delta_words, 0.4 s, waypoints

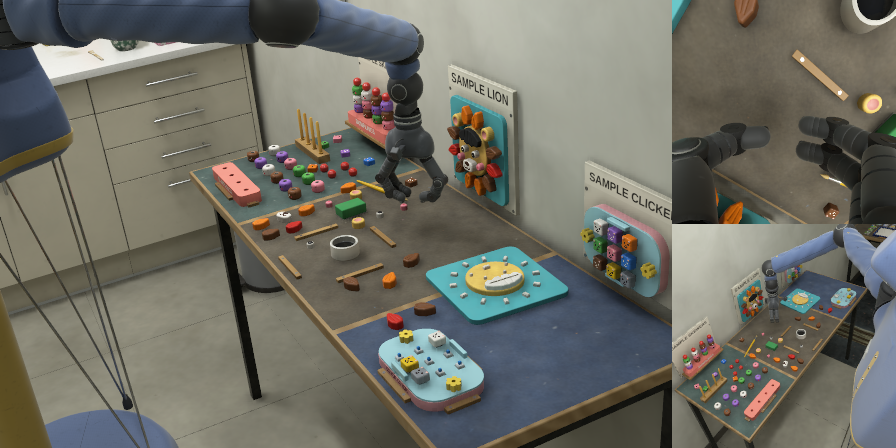R 79 858 1784, 0 100 -1, -86 0 50, 28, tips 0 -26 159, 15 24 161, -15 24 161. Base. Camera 1735, -5 45 89, 99 11 0

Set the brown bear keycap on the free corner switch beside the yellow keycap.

R right 6 away 144 cw 16 open 1t500500500i500500500m500500500 B500500500
